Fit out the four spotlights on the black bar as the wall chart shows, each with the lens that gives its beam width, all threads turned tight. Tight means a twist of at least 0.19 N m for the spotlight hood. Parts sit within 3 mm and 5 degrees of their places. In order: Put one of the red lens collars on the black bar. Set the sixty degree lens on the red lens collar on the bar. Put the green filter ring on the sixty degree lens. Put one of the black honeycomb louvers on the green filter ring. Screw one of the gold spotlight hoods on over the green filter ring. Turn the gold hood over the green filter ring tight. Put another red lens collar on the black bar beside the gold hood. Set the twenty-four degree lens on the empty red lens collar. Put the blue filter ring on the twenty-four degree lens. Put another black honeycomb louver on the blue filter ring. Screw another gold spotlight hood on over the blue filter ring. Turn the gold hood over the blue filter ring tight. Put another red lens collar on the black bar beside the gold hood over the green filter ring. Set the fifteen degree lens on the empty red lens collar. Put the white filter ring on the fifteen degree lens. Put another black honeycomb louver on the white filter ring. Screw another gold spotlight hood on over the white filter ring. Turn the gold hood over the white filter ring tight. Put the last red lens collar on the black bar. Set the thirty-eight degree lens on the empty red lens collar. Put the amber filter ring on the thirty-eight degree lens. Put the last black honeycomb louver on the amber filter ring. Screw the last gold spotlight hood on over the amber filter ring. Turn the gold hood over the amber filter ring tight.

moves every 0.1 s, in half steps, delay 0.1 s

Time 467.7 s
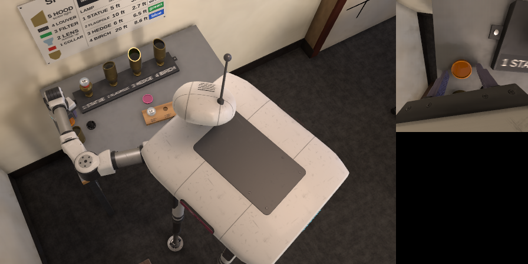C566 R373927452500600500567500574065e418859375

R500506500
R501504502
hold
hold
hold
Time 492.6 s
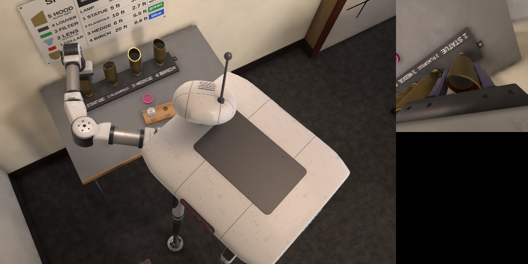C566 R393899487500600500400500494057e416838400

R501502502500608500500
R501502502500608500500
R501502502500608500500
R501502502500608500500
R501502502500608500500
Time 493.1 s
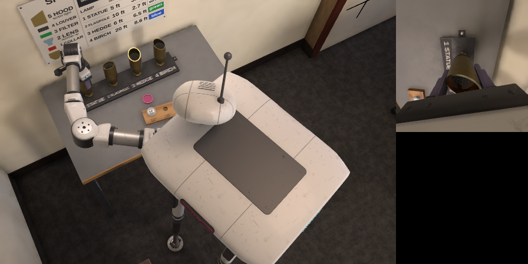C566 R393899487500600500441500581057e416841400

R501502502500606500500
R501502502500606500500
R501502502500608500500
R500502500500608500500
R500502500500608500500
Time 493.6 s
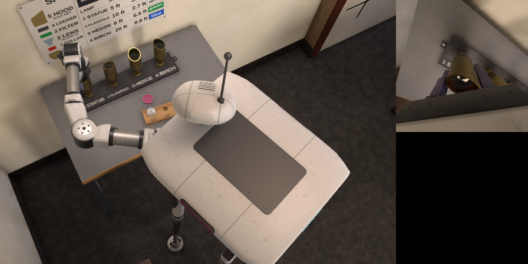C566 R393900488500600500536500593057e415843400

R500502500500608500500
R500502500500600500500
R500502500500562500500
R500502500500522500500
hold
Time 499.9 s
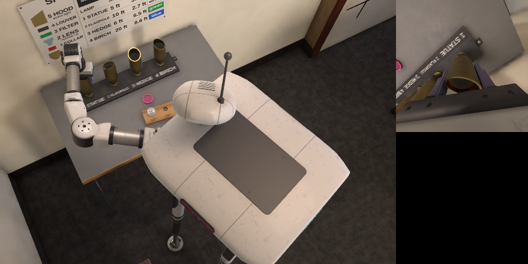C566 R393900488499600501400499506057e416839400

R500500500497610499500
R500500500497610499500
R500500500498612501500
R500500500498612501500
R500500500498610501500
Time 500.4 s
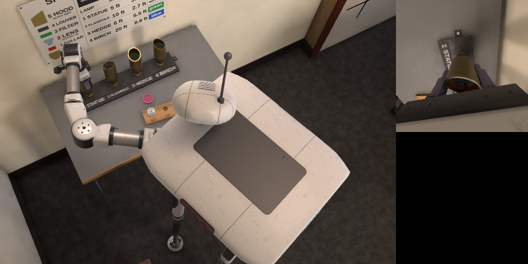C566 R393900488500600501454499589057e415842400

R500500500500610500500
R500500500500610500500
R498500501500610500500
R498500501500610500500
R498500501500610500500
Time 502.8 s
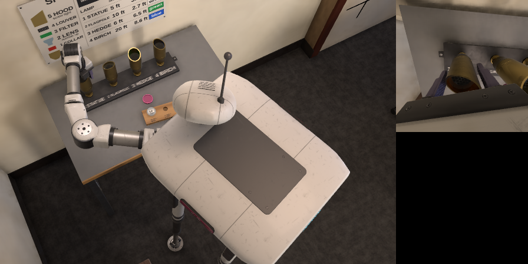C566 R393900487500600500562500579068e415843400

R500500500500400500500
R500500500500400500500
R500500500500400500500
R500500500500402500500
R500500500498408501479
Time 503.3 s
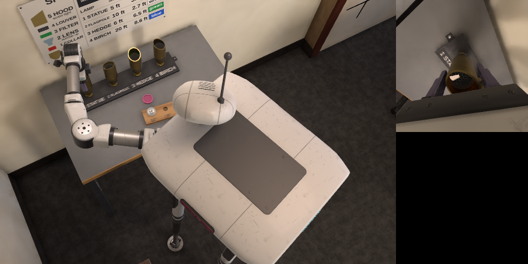C566 R393900488500600500473500596068e415842400

R500500500500442500500
R500500500500478500500
hold
hold
hold
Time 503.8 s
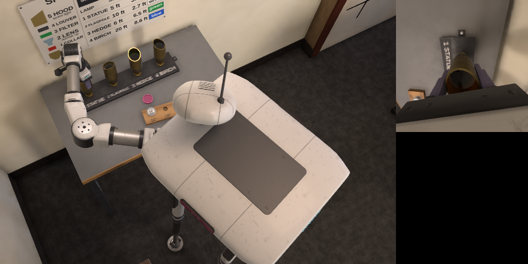C566 R393900488500600500434500575057e416841400

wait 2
R500500500500536500500
R500500500500570500500
R500500500500584500500
R500500500500582500500
R500500500500564500500
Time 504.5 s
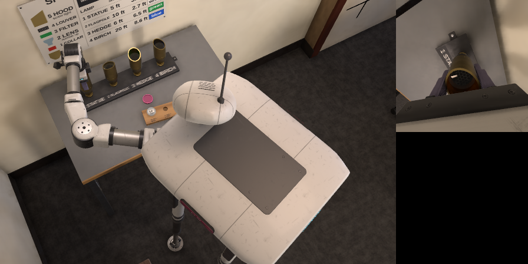C566 R393900487500600500478500597057e415842400

R498500501500548500500
R498500501500540500500
R498500501500538500500
R500500500500538500500
R500500500500538500500
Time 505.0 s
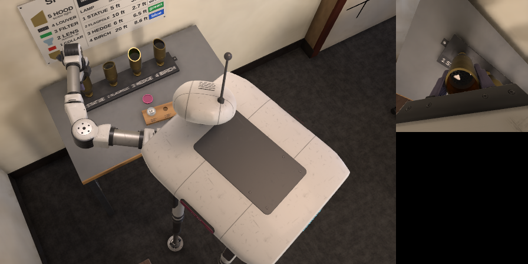C566 R393900487500600500521500598057e415843400

R500500500499538498500
R498500501499536498500
R500500500500498500500
hold
hold
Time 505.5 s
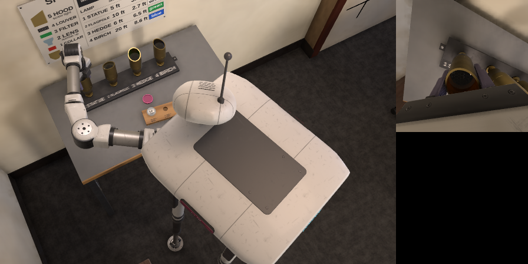C566 R393900487500600500538500593057e415843400

hold
hold
R500500500500498500514
hold
hold
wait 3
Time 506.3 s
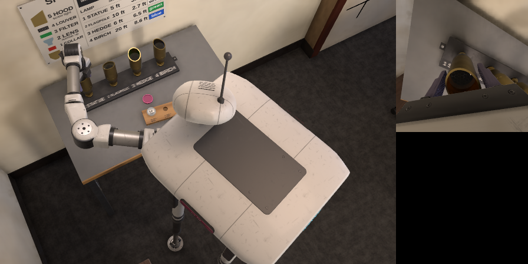C566 R393900487500600500537500593071e415843400

hold
hold
R500488500500500500519
R500472500
R500448500
R500424500
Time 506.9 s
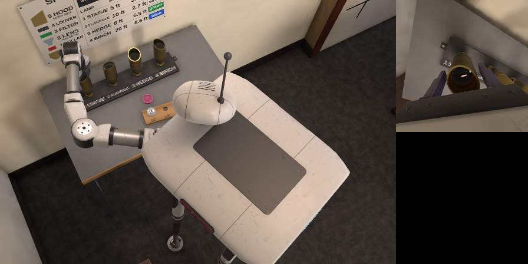C566 R393896487500600500537500593082e415842400

R500402500
R504390494
R516396472
R530416447
R539456428
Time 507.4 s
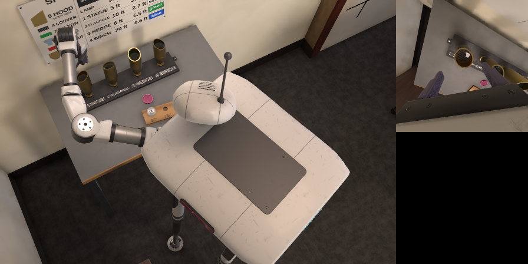C566 R395870483499600500537500593090e418829399

R543492420
R539510428
R532512441
R523510460
R514506477
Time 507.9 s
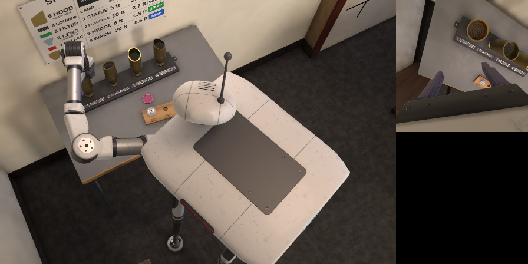C566 R405868465499600500537500593090e420827379

R507504491
hold
hold
hold
hold
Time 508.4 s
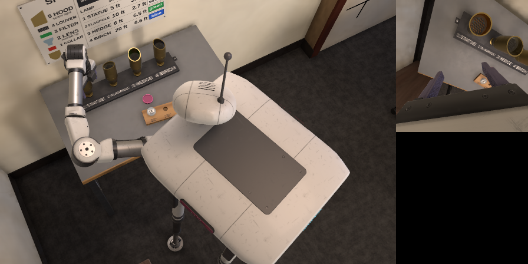C566 R407869464500600500537500593090e421827376

hold
hold
hold
hold
hold
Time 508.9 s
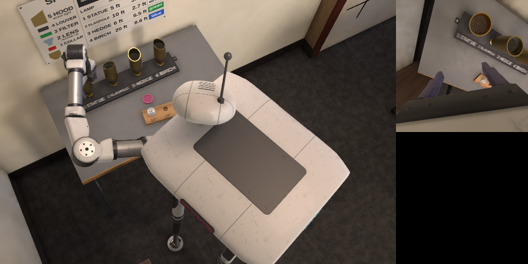C566 R407869464500600500537500593090e421827376

done
